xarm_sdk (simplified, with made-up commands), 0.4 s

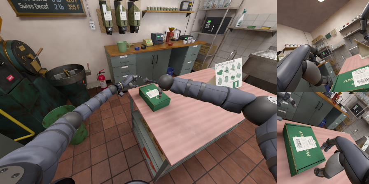R 646 -21 180, 17 -1 -98, 98 -8 17, 60, tips 15 9 124, 23 84 126, 6 85 126, -10 41 66, -21 39 59. L 751 159 174, 59 -66 -47, -41 26 -87, 39, tips 14 -10 124, 15 -84 126, 6 -44 74, -10 -40 66, -22 -39 60. Base. Camera 133 19 592, 75 17 -64, 23 -97 0
right.set_servo_cartesian([646.4, -21.2, 179.8, 170.0, 0.0, 85.5])
right.set_gripper_position(536)
right.move_thumb(14.7, 9.0, 124.2)
right.move_index(23.4, 84.2, 125.7)
right.move_middle(6.1, 84.8, 125.6)
right.move_ring(-9.6, 40.6, 65.9)
right.move_little(-21.3, 39.0, 59.4)
left.set_servo_cartesian([751.5, 159.5, 174.0, -118.3, -7.0, -134.7])
left.set_gripper_position(349)
left.move_thumb(14.4, -9.6, 124.3)
left.move_index(14.9, -84.0, 125.5)
left.move_middle(6.0, -43.9, 74.4)
left.move_ring(-9.5, -39.9, 66.0)
left.move_little(-21.6, -39.3, 59.6)
base.move(0.0, 0.0, 0.0)

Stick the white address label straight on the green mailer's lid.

finish()
